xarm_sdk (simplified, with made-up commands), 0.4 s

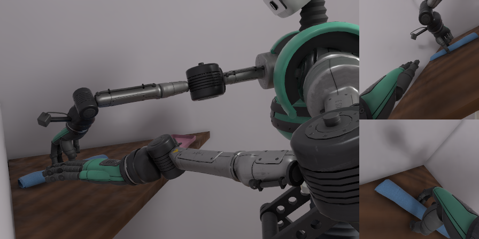R 680 30 898, 0 -1 -100, 84 -54 0, 52, tips 15 13 124, 24 80 125, 6 80 125, -10 40 66, -21 39 59. L 503 250 917, 47 -10 -88, -87 12 -48, 30, tips 55 -104 75, 27 -143 97, 5 -153 102, -18 -145 97, -40 -123 85. Base. Camera 178 890 1234, 20 -96 -21, -98 -20 -2
right.set_servo_cartesian([679.6, 30.2, 898.3, 180.0, 0.5, 57.5])
right.set_gripper_position(457)
right.move_thumb(15.1, 13.4, 124.3)
right.move_index(23.7, 80.0, 125.3)
right.move_middle(6.2, 79.9, 125.1)
right.move_ring(-9.6, 40.3, 65.6)
right.move_little(-21.5, 39.1, 59.1)
left.set_servo_cartesian([503.3, 250.5, 917.0, -151.5, -1.8, -99.0])
left.set_gripper_position(261)
left.move_thumb(55.5, -103.7, 74.6)
left.move_index(27.0, -143.4, 97.2)
left.move_middle(4.8, -153.0, 101.9)
left.move_ring(-17.9, -144.7, 97.0)
left.move_little(-40.1, -122.9, 84.9)
base.move(0.0, 0.0, 0.0)

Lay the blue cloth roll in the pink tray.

right.set_gripper_position(326)
right.move_thumb(15.2, 20.5, 124.3)
right.move_index(23.7, 71.6, 125.3)
right.move_middle(6.1, 71.6, 125.1)
right.move_ring(-9.6, 40.3, 65.7)
right.move_little(-20.9, 39.6, 58.4)
left.set_servo_cartesian([503.2, 250.5, 917.1, -151.5, -1.8, -99.0])
left.set_gripper_position(264)
left.move_thumb(55.2, -103.7, 74.7)
left.move_index(27.1, -142.9, 97.7)
left.move_middle(4.7, -153.0, 101.9)
left.move_ring(-17.9, -145.3, 96.5)
left.move_little(-40.0, -122.9, 84.9)
base.move(0.1, 0.1, 0.0)
